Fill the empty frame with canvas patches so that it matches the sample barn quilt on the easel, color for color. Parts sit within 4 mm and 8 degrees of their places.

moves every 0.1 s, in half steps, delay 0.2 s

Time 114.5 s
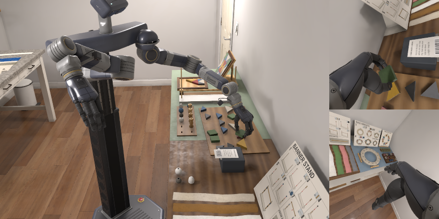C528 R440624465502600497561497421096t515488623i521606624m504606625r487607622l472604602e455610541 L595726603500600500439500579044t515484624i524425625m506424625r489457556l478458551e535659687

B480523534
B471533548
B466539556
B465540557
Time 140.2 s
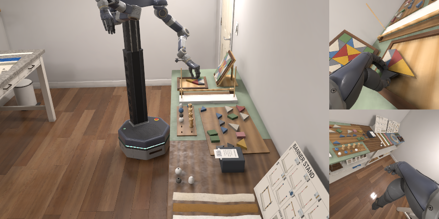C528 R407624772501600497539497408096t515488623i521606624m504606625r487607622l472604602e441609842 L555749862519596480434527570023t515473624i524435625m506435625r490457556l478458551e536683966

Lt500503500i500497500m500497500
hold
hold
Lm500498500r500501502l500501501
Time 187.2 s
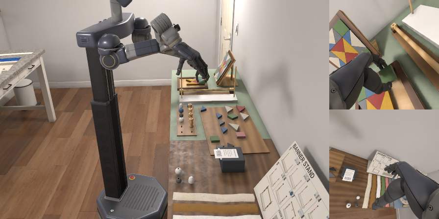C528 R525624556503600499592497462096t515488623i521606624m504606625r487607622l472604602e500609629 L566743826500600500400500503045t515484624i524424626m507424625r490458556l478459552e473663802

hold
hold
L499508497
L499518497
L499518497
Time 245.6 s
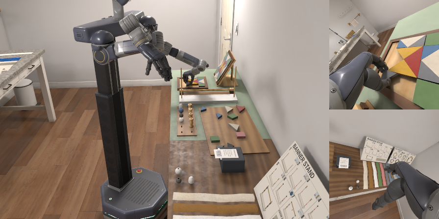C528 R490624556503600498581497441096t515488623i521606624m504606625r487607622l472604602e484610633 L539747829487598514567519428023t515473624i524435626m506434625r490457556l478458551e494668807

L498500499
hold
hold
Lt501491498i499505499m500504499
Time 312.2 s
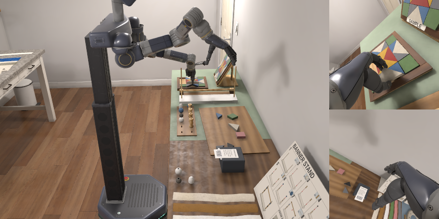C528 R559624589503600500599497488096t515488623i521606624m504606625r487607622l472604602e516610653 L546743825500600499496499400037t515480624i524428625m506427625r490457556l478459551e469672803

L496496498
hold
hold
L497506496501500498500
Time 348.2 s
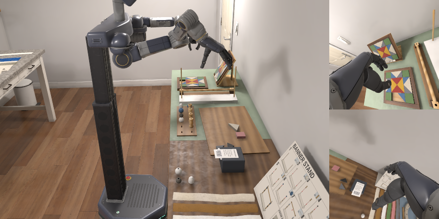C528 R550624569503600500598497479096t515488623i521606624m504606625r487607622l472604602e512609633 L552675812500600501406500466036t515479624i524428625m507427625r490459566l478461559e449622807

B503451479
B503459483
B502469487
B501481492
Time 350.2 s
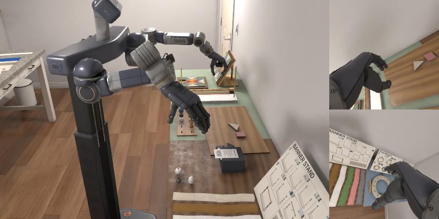C528 R512625449503600499589497455096t515488623i521606624m504606625r487607622l472604602e493609525 L575675684500600501400500490036t515479624i524428625m507427625r490459566l478461559e474623708

B506487494
B511475489
B516464484
B520455480
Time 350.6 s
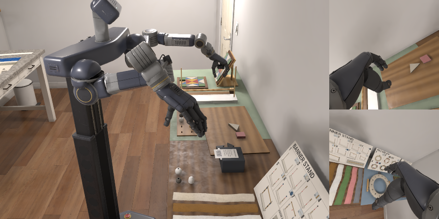C528 R511623447503600497589496454096t515488623i521606624m504606625r487607622l472604602e492609516 L576677680500600499400500492036t515479624i524428625m507427625r490459566l478461559e476623700

B523448477
B525444476
B525443475
B523446476
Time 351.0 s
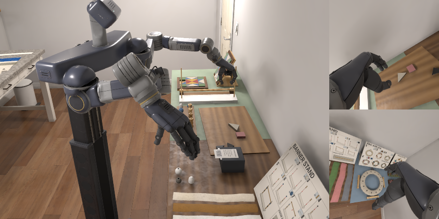C528 R501625413503600499585497448096t515488623i521606624m504606625r487607622l472604602e487610486 L582675642500600501400500499036t515479624i524428625m507427625r490459566l478461559e485622672

B521450478
B519456480
B516464484
B511475488
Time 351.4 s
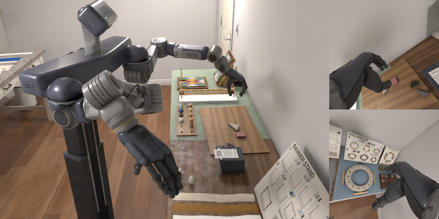C528 R489624384503600498582497442096t515488623i521606624m504606625r487607622l472604602e480609458 L586676607500600500400500505036t515479624i524428625m507427625r490459566l478461559e490623643

B506486494
hold
hold
hold
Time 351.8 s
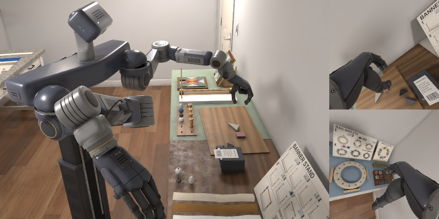C528 R482625369503600499580497440096t515488623i521606624m504606625r487607622l472604602e478609449 L586675589500600501400500509036t515479624i524428625m507427625r490459566l478461559e491623633

hold
hold
hold
hold
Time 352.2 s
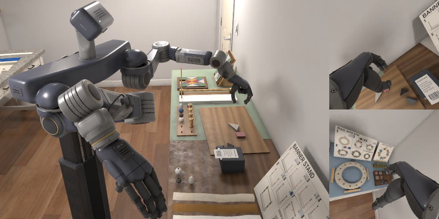C528 R483623373503600497580496440096t515488623i521606624m504606625r487607622l472604602e478609449 L587676593500600500400500508036t515479624i524428625m507427625r490459566l478461559e492623634

hold
hold
hold
L492514503500488500500
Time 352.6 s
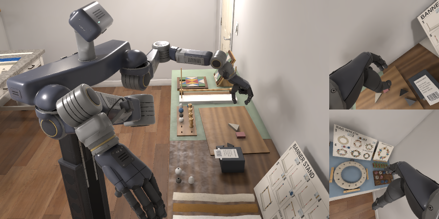C528 R483624371503600498580497440096t515488623i521606624m504606625r487607622l472604602e478609449 L587676591500600500400500508036t515479624i524428625m507427625r490459566l478461559e492623633

L487530504500474500500
L483536507500462500500
L481540511500454500500
L481544511500450500500e516508495
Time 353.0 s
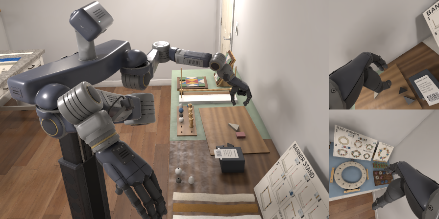C528 R483624372503600498580497440096t515488623i521606624m504606625r487607622l472604602e478609449 L585680593500600500400500495036t515479624i524428625m507427625r490459566l478461559e491623634

L483544511500448500500e525508490
L483542511500448500500
L482542509500450500500
L482542509500450500500
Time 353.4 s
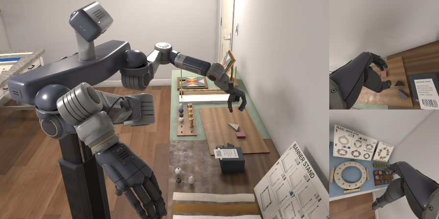C528 R483624372503600498580497440096t515488623i521606624m504606625r487607622l472604602e478610449 L582690596500600500410500457036t515479624i524428625m507427625r490459566l478461559e496626632

L481542511502448501500
L481542511502448501500e534526482
L483542511500448500500e533530479
L483544511500448500500e532534478
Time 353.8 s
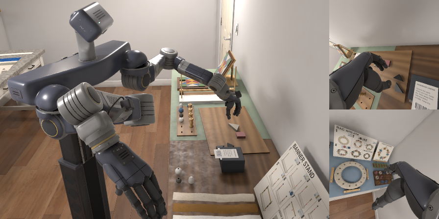C528 R483624372503600498580497440096t515488623i521606624m504606625r487607622l472604602e478610449 L578700598500600500433500426036t515479624i524428625m507427625r490459566l478461559e502633629

L481544511500450500500e531538475
L481542511500450500500e525536477
L481542511500448500500e524540474
L481542511502448501500e525536473
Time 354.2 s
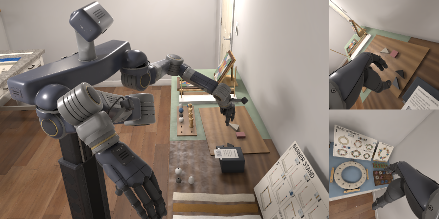C528 R483624372503600498580497440096t515488623i521606624m504606625r487607622l472604602e478609449 L575710601500600499467499406036t515479624i524428625m507427625r490459566l478461559e508641624

L483542511502450501500
L483542511500450500500
L483542511500450500500
L481544511500450500500
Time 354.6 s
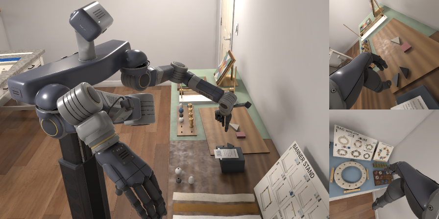C528 R483624372503600498580497440096t515488623i521606624m504606625r487607622l472604602e478609449 L572720604500600500506500400036t515479624i524428625m507427625r490459566l478461559e511650619

L482544509500448500500e515532472
L484542510500448500500e515528470
L486542511500450500500e514528469
L485544508500450500500e515528467
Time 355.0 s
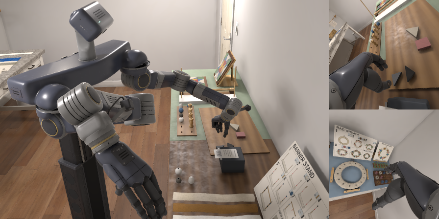C528 R483624372503600498580497440096t515488623i521606624m504606625r487607622l472604602e478609449 L568730606500600500545500411036t515479624i524428625m507427625r490459566l478461559e514657613

L487544507500452500500
L491542504500462500500
L495536502501476498500
L496520498501488498500
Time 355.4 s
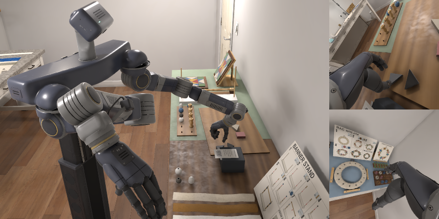C528 R483624372503600498580497440096t515488623i521606624m504606625r487607622l472604602e478609449 L566741608500600500575500433036t515479624i524428625m507427625r490459566l478461559e517663605

hold
hold
hold
L497498501
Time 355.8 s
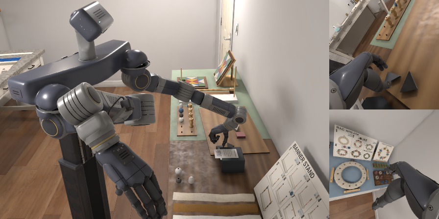C528 R483624372503600498580497440096t515488623i521606624m504606625r487607622l472604602e478609449 L566745608500600500580500440036t515479624i524428625m507427625r490459566l478461559e517665603

hold
L498506499
L497518496
L498524495
L499522497
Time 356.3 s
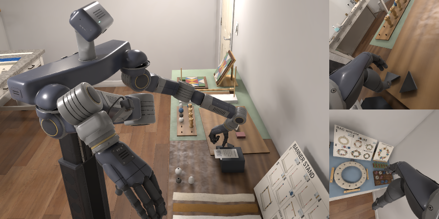C528 R483624372503600498580497440096t515488623i521606624m504606625r487607622l472604602e478609449 L566747608500600500580500440036t515479624i524428625m507427625r490459566l478461559e518665602

L497516501
L496510498
L496504498
hold
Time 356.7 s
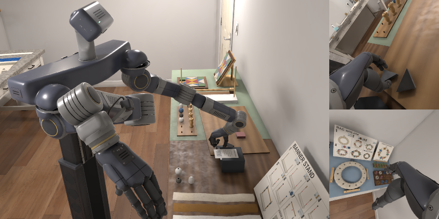C528 R483624372503600498580497440096t515488623i521606624m504606625r487607622l472604602e478609449 L566751607500600500580500440036t515479624i524428625m507427625r490459566l478461559e519667599

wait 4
L498496499
hold
hold
hold
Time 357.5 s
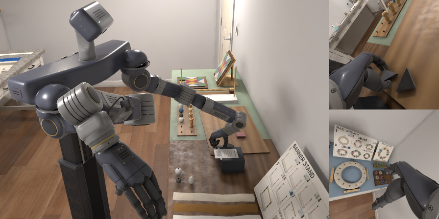C528 R483624372503600498580497440096t515488623i521606624m504606625r487607622l472604602e478609449 L566751607500600500580500440036t515479624i524428625m507427625r490459566l478461559e519667599

Lt500495500i500505500m500505500
hold
Lt500495500i500505500m500505500
Lt500495500i500505500m500505500
Lt500501500i500505500m500505500
Lt500499500i499501500m500501500
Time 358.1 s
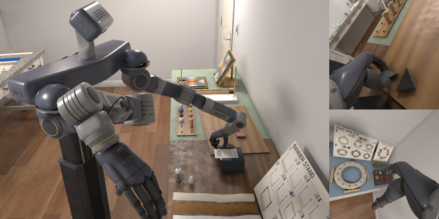C528 R483624372503600498580497440096t515488623i521606624m504606625r487607622l472604602e478609449 L566751607500600500580500440027t515474625i524433625m507432625r490459566l478461559e519667599

Lt501493498i499501499m500502499r500500499l501500499
Lt501487497i499502499m499502498r500500497l501500497
Lt501487497i499505499m499504498
Lm500505498r500500497
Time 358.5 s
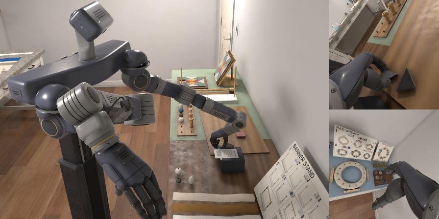C528 R483624372503600498580497440096t515488623i521606624m504606625r487607622l472604602e478609449 L566751607500600500580500440025t515474624i524434625m507434626r490459565l479461559e519667599

Li499507498m500506498r500500497l501499497
hold
Lr500500497
Lr500499497l500500498
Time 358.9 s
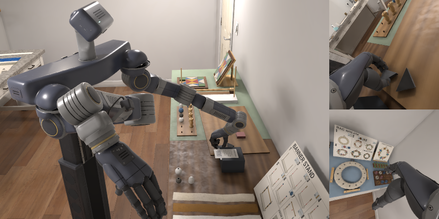C528 R483624372503600498580497440096t515488623i521606624m504606625r487607622l472604602e478609449 L566751607500600500580500440023t515472624i524434625m506434625r490460561l479461555e519667599

hold
L497488501
L497470501r499499498l500499499
L498452499500510500500
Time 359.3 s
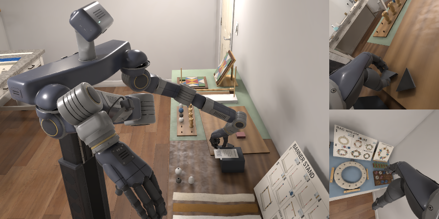C528 R483624372503600498580497440096t515488623i521606624m504606625r487607622l472604602e478609449 L566751607500600500580500440023t515472624i524434625m506434625r490459558l479460553e519667600

L498444499500526500500e490472537
L501436503500538500500t500489497r500499499l500499499
L506432505499546502500
L515432510499550502500
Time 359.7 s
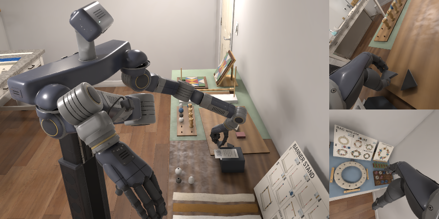C528 R483624372503600498580497440096t515488623i521606624m504606625r487607622l472604602e478609449 L567741608500600500571500429023t515472624i524434625m506434625r490458557l478459552e516661608

L523434516500550500500
L530436520500550500500e497452528
L536440523500550500500e499450524
L537442524500550500500e493452523
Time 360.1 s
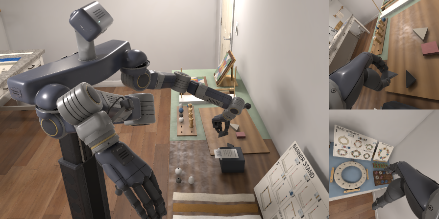C528 R483624372503600498580497440096t515488623i521606624m504606625r487607622l472604602e478609449 L571726611500600500539500408023t514472624i524434625m506434625r490457556l478458551e513652616

L538444526500550500500
L538444526500550500500
L538444526501550498500
L540444527499550497500
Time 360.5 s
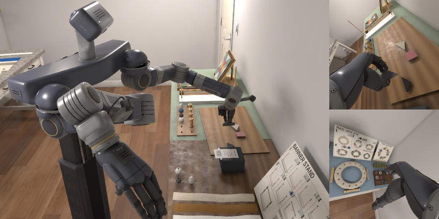C528 R483624372503600498580497440096t515488623i521606624m504606625r487607622l472604602e478609449 L580713616499600500501500400023t514472624i524434625m506434625r490457556l478458551e511642621

L541444525498550499500e485464517
L541444525500550500500e486464513
L540446527501550498500e481470515
L533452524499546497500e485478512
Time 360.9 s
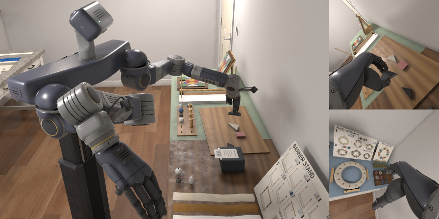C528 R483624372503600498580497440096t515488623i521606624m504606625r487607622l472604602e478609449 L590701622499600500463500407023t514472624i524434625m506434625r490457556l478458551e507634625

L526460520500536500500
L516470513501522498500
L504488505
L498496499500502500500
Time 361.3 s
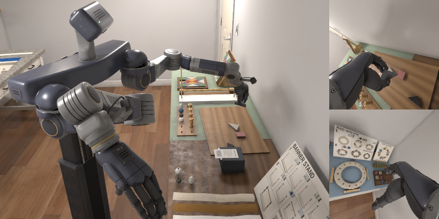C528 R483624372503600498580497440096t515488623i521606624m504606625r487607622l472604602e478609449 L598692627499600500436500423023t514472624i524434625m506434625r490457556l478458551e504631627

hold
hold
B499503501
B494511506
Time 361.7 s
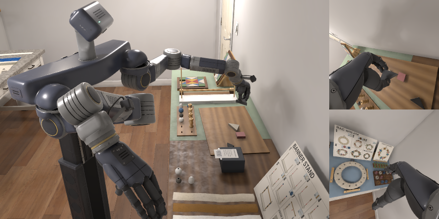C528 R483624372503600498580497440096t515488623i521606624m504606625r487607622l472604602e478609449 L598691627499600500435500424023t514472624i524434625m506434625r490457556l478458551e504631627

B488523513
L496502512498500499500 B482534520
B477543525
B474548528
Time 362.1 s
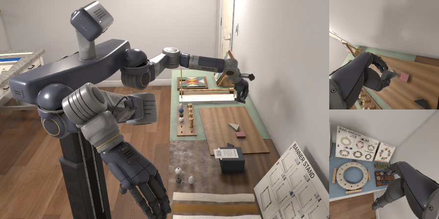C528 R488625379503600499582497442096t515488623i521606624m504606625r487607622l472604602e481609462 L596690638499600501437501423023t514472624i524434625m506434625r490457556l478458551e501631641

B474550529
B475548528
L499494488 B477543524
B481535520
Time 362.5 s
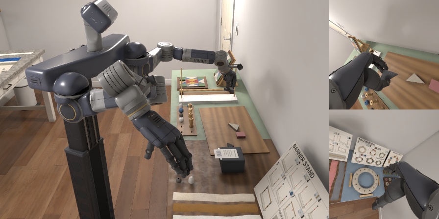C528 R502623414503600498586496450096t515488623i521606624m504606625r487607622l472604602e488609492 L587692681500600500444499417023t514472624i524434625m506434625r490457556l478458551e492631672

B487525515
B493513508
B497506504
B497511506
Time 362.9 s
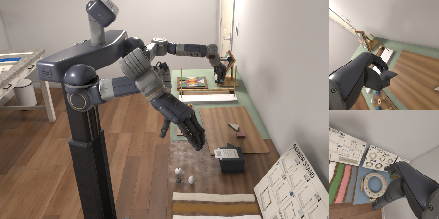C528 R509624434503600498589496454096t515488623i521606624m504606625r487607622l472604602e491609508 L579691705500600500448500414023t514472624i524434625m506434625r490457556l478458551e486630689

B494522512
B491533517
B487542523
B485548526
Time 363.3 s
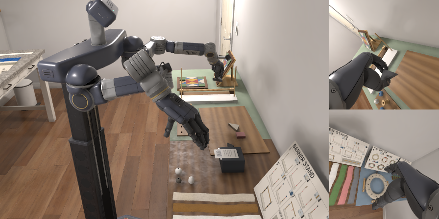C528 R514626439503600500590497457096t515488623i521606624m504606625r487607622l472604602e494609520 L577690712500600501451501413023t514472624i524434625m506434625r490457556l478458551e483631700

B484550528
B485550527
B486546525
B487540522
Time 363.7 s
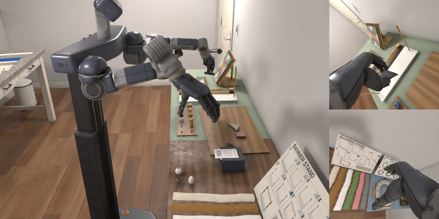C528 R526623475503600498593496465096t515488623i521606624m504606625r487607622l472604602e500609550 L566692752500600499458499409023t514472624i524434625m506434625r490457556l478458551e474631728

B490532518
B494522512
B497511506
B499507504
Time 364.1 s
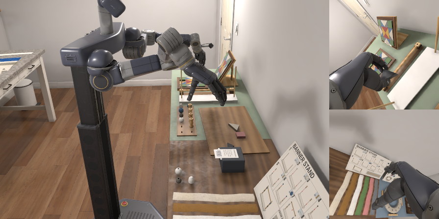C528 R533624498503600499595497470096t515488623i521606624m504606625r487607622l472604602e503609569 L556691777500600500464500407023t514472624i524434625m506434625r490457556l478458551e467631746

B499512507
B497523512
B495535518
B495544523
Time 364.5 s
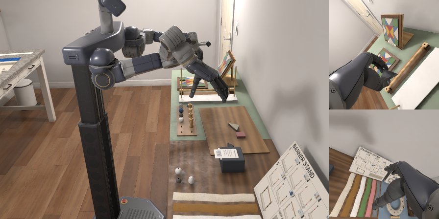C528 R536625502503600500596497472096t515488623i521606624m504606625r487607622l472604602e504609577 L554690782500600501466501406023t514472624i524434625m506434625r490457556l478458551e465631753

B494549526
B493551527
B493550527
B494546525
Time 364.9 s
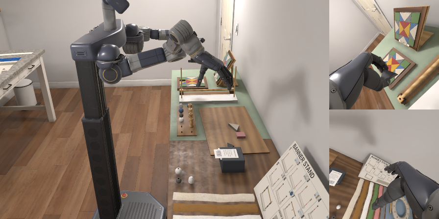C528 R546624535503600499598496480096t515488623i521606624m504606625r487607622l472604602e509609605 L543692815499600500473499404023t514472624i524434625m506434625r490457556l478458551e456631777

B495540521
B496532517
B497522512
B499511506
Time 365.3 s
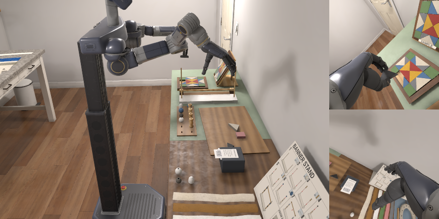C528 R553624563503600499599497486096t515488623i521606624m504606625r487607622l472604602e511609629 L530691842500600500480500402023t514472624i524434625m506434625r490457556l478458551e446631798

hold
hold
hold
hold
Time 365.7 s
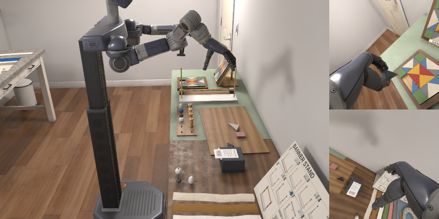C528 R555624569503600499599497488096t515488623i521606624m504606625r487607622l472604602e512609632 L527691848500600500481500402023t514472624i524434625m506434625r490457556l478458551e445630801

hold
hold
hold
hold
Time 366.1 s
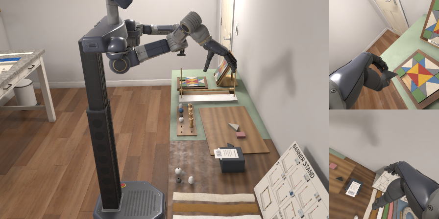C528 R555624569503600500599497488096t515488623i521606624m504606625r487607622l472604602e512609633 L527691847500600500481500402023t514472624i524434625m506434625r490457556l478458551e445631801

hold
L508496515501510498500
R496500498 L516508535501522498500
R496498503 L510556528500532500500
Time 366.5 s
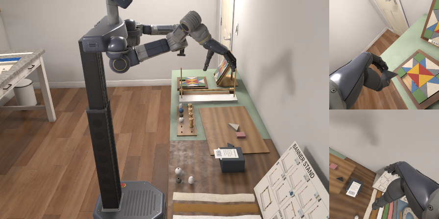C528 R555624569503600500599497488096t515488623i521606624m504606625r487607622l472604602e512609633 L527691848500600500480500402023t514472624i524434625m506434625r490457556l478458551e446631801

L503606513500538500500e498560495
L498626504501540498500e496566491
L496626498501540498500e502568487
L497626496501540498500e512574481
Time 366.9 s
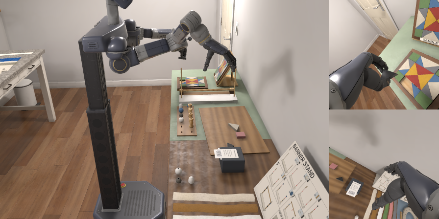C528 R555624569503600500599497488096t515488623i521606624m504606625r487607622l472604602e512609633 L530707853500600499456499410023t514472624i524434625m506434625r490457556l478458551e446642799

L498622495503540499500e523576476
L497602496503532499500
L498576499501520498500
L498542499501510498500
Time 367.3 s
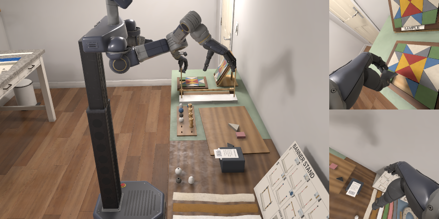C528 R555624569503600500599497488096t515488623i521606624m504606625r487607622l472604602e512609633 L530735853499600500432499427023t514472624i524434625m506434625r490457556l478458551e450658794

hold
hold
hold
L497496496
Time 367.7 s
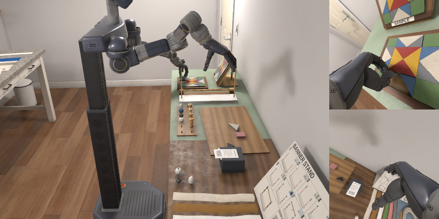C528 R555624569503600500599497488096t515488623i521606624m504606625r487607622l472604602e512609633 L530743853500600500427500432023t514472624i524434625m506434625r490457556l478458551e452662792

hold
L498504499500498500500
L497514501500496500500
L496520498500496500500
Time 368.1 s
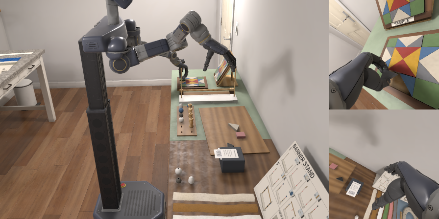C528 R555624569503600500599497488096t515488623i521606624m504606625r487607622l472604602e512609633 L530743853500600500427500432023t514472624i524434625m506434625r490457556l478458551e452662792

L496518498
L500512500
L509502505
L507500504507500495500
